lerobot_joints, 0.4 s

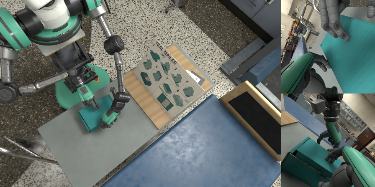R joints 47 42 -77 126 -12 -85 85, 465 -81 76, 39 -3 -92, 92 -9 39, 58, tips 15 11 124, 24 83 125, 6 85 125, -10 41 63, -22 40 57. L joints 64 0 -47 48 68 -65 -80, 617 -75 59, 32 -6 -94, 18 98 0, 49, tips 15 -15 124, 24 -79 125, 6 -79 125, -10 -40 66, -21 -39 60. Torso joints 240. Base. Camera 837 -186 1141, -21 32 -92, 64 76 12
{"right_j1.pos": 47.3, "right_j2.pos": 42.5, "right_j3.pos": -76.9, "right_j4.pos": 125.7, "right_j5.pos": -11.7, "right_j6.pos": -85.2, "right_j7.pos": 84.8, "right_grip.pos": 60, "right_thumb_x.pos": 15.0, "right_thumb_y.pos": 10.9, "right_thumb_z.pos": 124.3, "right_index_x.pos": 24.0, "right_index_y.pos": 83.3, "right_index_z.pos": 125.2, "right_middle_x.pos": 6.3, "right_middle_y.pos": 84.7, "right_middle_z.pos": 125.1, "right_ring_x.pos": -10.0, "right_ring_y.pos": 40.8, "right_ring_z.pos": 62.6, "right_little_x.pos": -22.1, "right_little_y.pos": 40.0, "right_little_z.pos": 56.7, "left_j1.pos": 63.7, "left_j2.pos": 0.1, "left_j3.pos": -46.6, "left_j4.pos": 48.3, "left_j5.pos": 67.7, "left_j6.pos": -64.7, "left_j7.pos": -80.2, "left_grip.pos": 51, "left_thumb_x.pos": 15.2, "left_thumb_y.pos": -14.9, "left_thumb_z.pos": 124.3, "left_index_x.pos": 24.2, "left_index_y.pos": -79.1, "left_index_z.pos": 125.3, "left_middle_x.pos": 6.0, "left_middle_y.pos": -78.6, "left_middle_z.pos": 125.4, "left_ring_x.pos": -9.8, "left_ring_y.pos": -40.3, "left_ring_z.pos": 65.8, "left_little_x.pos": -21.1, "left_little_y.pos": -38.7, "left_little_z.pos": 59.7, "t1.pos": 239.9, "forward.pos": 0.0, "left.pos": 0.0, "turn_left.pos": 0.0}

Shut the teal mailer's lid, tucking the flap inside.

{"right_j1.pos": 46.9, "right_j2.pos": 42.2, "right_j3.pos": -76.0, "right_j4.pos": 124.5, "right_j5.pos": -8.3, "right_j6.pos": -84.4, "right_j7.pos": 84.2, "right_grip.pos": 62, "right_thumb_x.pos": 15.1, "right_thumb_y.pos": 10.1, "right_thumb_z.pos": 124.3, "right_index_x.pos": 23.5, "right_index_y.pos": 84.6, "right_index_z.pos": 125.2, "right_middle_x.pos": 6.3, "right_middle_y.pos": 84.8, "right_middle_z.pos": 125.1, "right_ring_x.pos": -10.0, "right_ring_y.pos": 40.8, "right_ring_z.pos": 65.4, "right_little_x.pos": -21.2, "right_little_y.pos": 40.0, "right_little_z.pos": 58.2, "left_j1.pos": 63.8, "left_j2.pos": 0.1, "left_j3.pos": -46.5, "left_j4.pos": 48.2, "left_j5.pos": 67.7, "left_j6.pos": -64.7, "left_j7.pos": -80.3, "left_grip.pos": 51, "left_thumb_x.pos": 15.2, "left_thumb_y.pos": -14.8, "left_thumb_z.pos": 124.3, "left_index_x.pos": 24.2, "left_index_y.pos": -78.4, "left_index_z.pos": 125.3, "left_middle_x.pos": 6.8, "left_middle_y.pos": -79.3, "left_middle_z.pos": 125.1, "left_ring_x.pos": -9.9, "left_ring_y.pos": -40.0, "left_ring_z.pos": 65.1, "left_little_x.pos": -20.9, "left_little_y.pos": -38.7, "left_little_z.pos": 59.8, "t1.pos": 239.8, "forward.pos": 0.1, "left.pos": 0.0, "turn_left.pos": 0.0}
